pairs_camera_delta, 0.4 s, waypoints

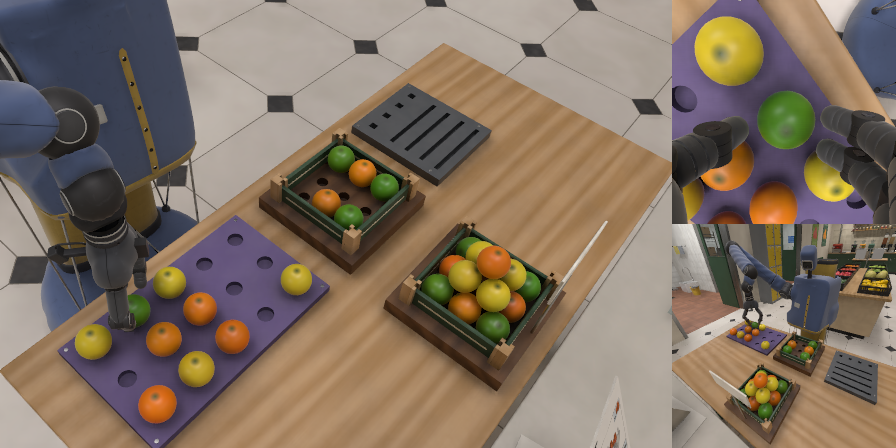R -336 124 1008, -8 63 77, -15 -78 61, 57, tips 0 -41 176, 15 39 178, -15 39 178. Base. Camera 945, 8 -63 -77

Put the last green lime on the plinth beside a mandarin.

position x=-2 y=+20 z=+24 rotation rx=+0.0 ry=+0.1 rz=+0.0 grip=+1 thumb thumb_x=+0 thumb_y=+0 thumb_z=+0 index index_x=+0 index_y=+0 index_z=+0 middle middle_x=+0 middle_y=+0 middle_z=+0 | base forward=+0 left=+0 turn_left=+0.0
